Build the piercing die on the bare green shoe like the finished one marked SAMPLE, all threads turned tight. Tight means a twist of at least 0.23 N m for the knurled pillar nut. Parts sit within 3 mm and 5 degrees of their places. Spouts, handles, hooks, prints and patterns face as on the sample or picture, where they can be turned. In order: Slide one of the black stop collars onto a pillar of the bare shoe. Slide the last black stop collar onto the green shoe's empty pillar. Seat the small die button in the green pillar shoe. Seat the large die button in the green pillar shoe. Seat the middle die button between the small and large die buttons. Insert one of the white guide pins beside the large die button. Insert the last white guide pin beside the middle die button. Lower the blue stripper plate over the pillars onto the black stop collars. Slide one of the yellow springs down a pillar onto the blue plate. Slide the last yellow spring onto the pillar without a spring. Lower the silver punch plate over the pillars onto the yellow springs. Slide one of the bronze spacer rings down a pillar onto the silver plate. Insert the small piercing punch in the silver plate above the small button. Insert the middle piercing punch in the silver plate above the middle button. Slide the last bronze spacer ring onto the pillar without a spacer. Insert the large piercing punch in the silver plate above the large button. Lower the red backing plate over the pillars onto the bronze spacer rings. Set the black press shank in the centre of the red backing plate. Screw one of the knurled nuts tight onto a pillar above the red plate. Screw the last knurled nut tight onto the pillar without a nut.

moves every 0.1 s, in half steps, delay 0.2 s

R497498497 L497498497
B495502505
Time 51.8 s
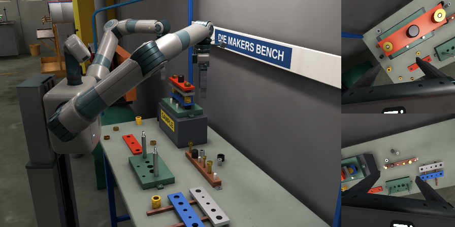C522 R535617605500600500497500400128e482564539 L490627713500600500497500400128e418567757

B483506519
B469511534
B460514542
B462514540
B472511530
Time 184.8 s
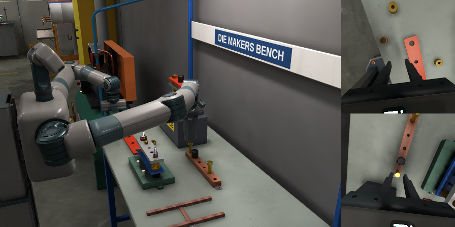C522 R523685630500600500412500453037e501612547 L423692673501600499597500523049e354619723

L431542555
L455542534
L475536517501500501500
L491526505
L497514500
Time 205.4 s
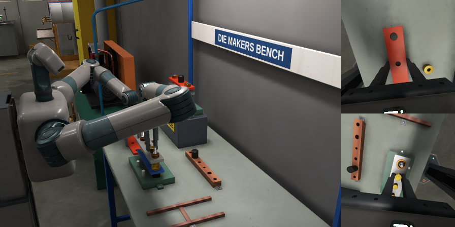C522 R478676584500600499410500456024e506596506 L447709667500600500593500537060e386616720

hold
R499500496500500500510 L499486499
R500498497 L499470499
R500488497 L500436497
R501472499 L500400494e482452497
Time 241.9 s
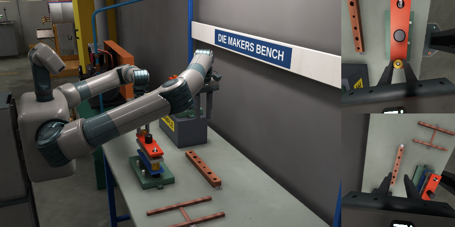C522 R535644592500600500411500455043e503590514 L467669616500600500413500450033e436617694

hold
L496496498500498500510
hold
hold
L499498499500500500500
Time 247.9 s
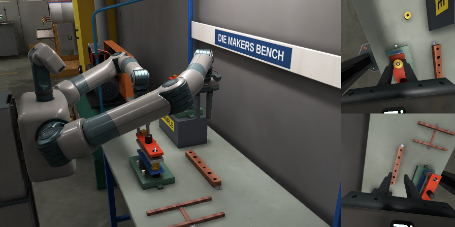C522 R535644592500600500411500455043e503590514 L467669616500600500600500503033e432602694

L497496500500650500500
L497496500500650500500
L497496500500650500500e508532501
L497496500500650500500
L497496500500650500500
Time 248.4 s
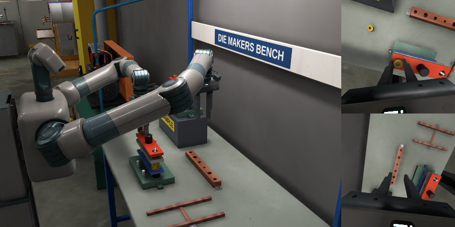C522 R535643592500600500411500455043e503590514 L467669616500600500552500415033e434609694

L497496500500650500500e509528498
L497496500500650500500
L497496500500648500500
L497496500500648500500
L496496498500624500500e507524496
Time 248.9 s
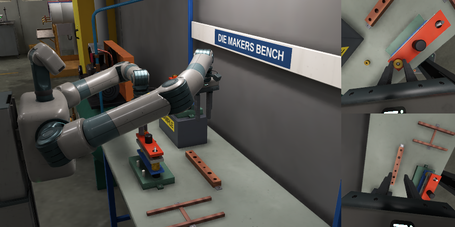C522 R535643592500600500411500455043e503590514 L467669616500600500453500412033e436615694

L496496498500580500500
L496496498500540500500
hold
hold
hold
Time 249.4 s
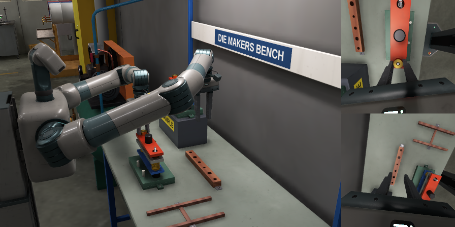C522 R535644592500600500411500455043e503590514 L467669616500600500413500450033e437618693

hold
L496494498500498500510
hold
L499496499
hold
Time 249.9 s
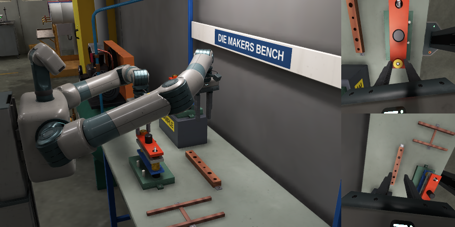C522 R535643592500600500411500455043e503590514 L466669616500600500413500451043e436618693

L500500500500498500500
L499504499500484500500
L499506499500464500500
L497506497500426500500
L499502499500392500500e496484501
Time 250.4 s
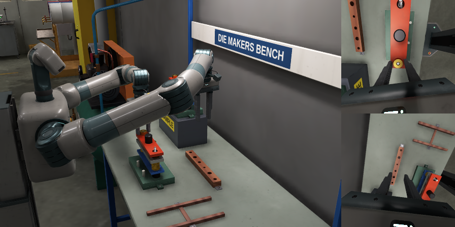C522 R535644592500600499411500455043e503590514 L467669616500600500417500444043e436618693

L499500499500368500500
L497498500500356500500
L497498500500352500500e491474502
L499498499499350499500
L499498499500350500500
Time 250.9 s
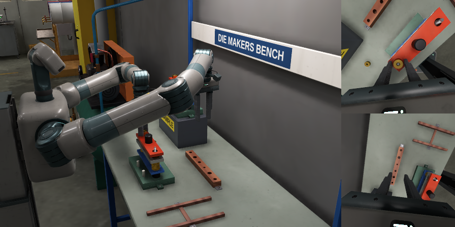C522 R535644592500600500411500455043e503590514 L467670616500600500488500401043e435614694

L497498497500350500500e493472501
L499498499500350500500
L499496499500350500500
L497498500500352500500e492472499
L499498499500352500500
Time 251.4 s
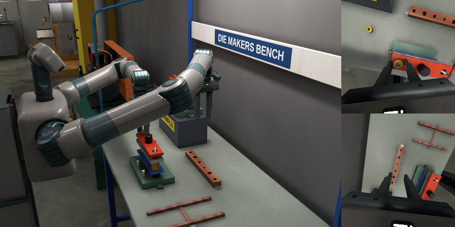C522 R535643592500600500411500455043e503590514 L467670616500600500574500432043e434609694

L497498500500350500500
L499498499499350499500e489470499
L499498499499350499500
L499498499500350500500
L496498498500350500500e492466494
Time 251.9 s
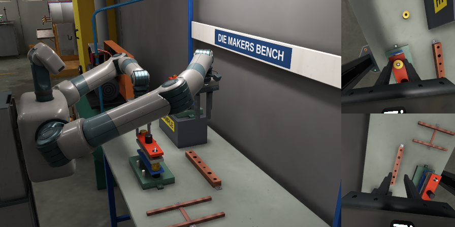C522 R535644592500600499411500455043e503590514 L467670616500600500592500539043e432601694

L497498497500350500500
L499498499500352500500
L499498499500352500500
L499498499500350500500e492464491
L499498499500350500500
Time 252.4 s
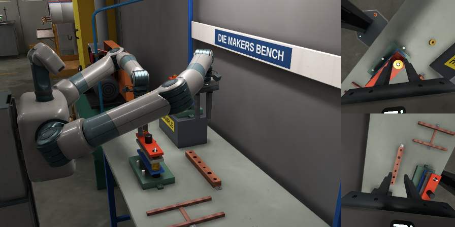C522 R535643592500600500411500455043e503590514 L467670616500600500513500599043e430594692

L499498499500350500500
L497498500500350500500e491462487
L497498500500350500500
L497498500500358500500
L499498499500398500500
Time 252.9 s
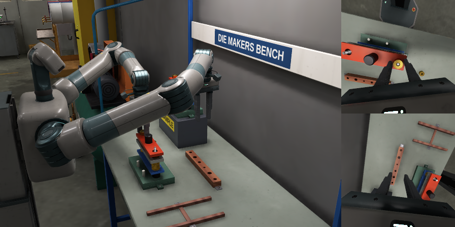C522 R535644592500600499411500455043e503590514 L467670616500600500420500560043e428586690

L499498499500442500500
L499498499
L499498499500492500460
L499498499500498500460
L496498498500500500490
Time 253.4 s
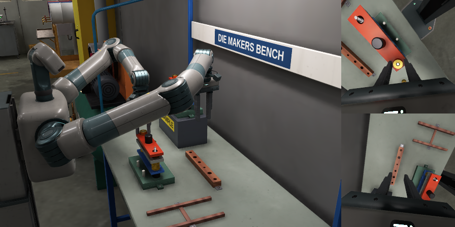C522 R535644592500600500411500455043e503590514 L467670616500600500402500519032e427583689

L496498498500502500490
L496498498500508500490
L496498498500544500500
L496498498501588499500e508524506
L496498498501620499500
L496498498501636499500
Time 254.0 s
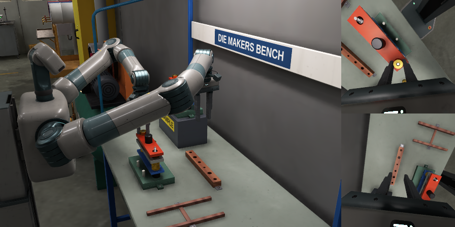C522 R535644592500600499411500455043e503590514 L467670616500600500403500525033e427583689

L496498498501642499500
L496498498501644499500e512538511
L496498498501644499500
L496498498500644500500
L496496498500644500500
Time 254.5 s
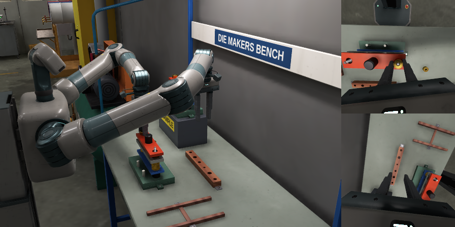C522 R535643592500600500411500455043e503590514 L467670616500600500468500595033e429592692

L497496500500644500500e509538508
L497496500500644500500
L497496500500644500500
L497496500500644500500e510532502
L497496500500642500500
